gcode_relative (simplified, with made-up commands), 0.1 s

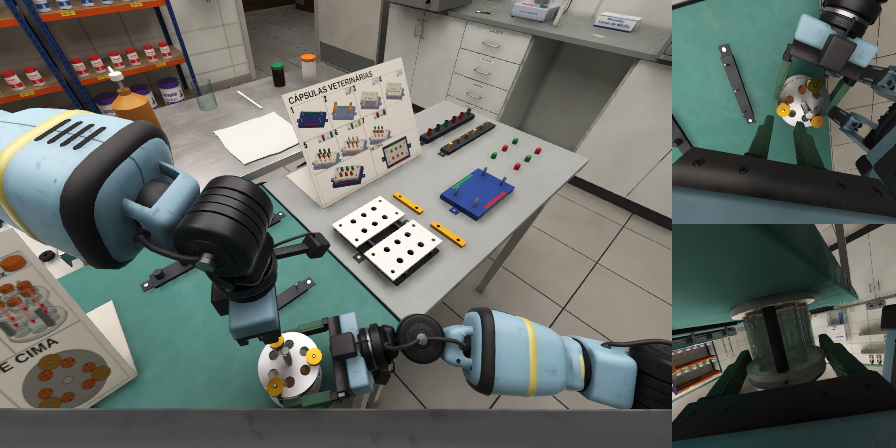R 272 72 61, -13 96 -25, -99 -14 0, 93. L 302 97 157, 0 -1 -100, -97 -24 0, 29. Base. Head 0 47. Camera 121 0 561, 68 0 -73, 0 -100 0

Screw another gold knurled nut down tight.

T1 G91 G1 X0.2 Y-0.3 Z0.0 A0.0 B0.0 C-0.2 S110.0
T2 G91 G1 X0.0 Y0.0 Z0.0 A0.0 B0.0 C0.0 S68.9
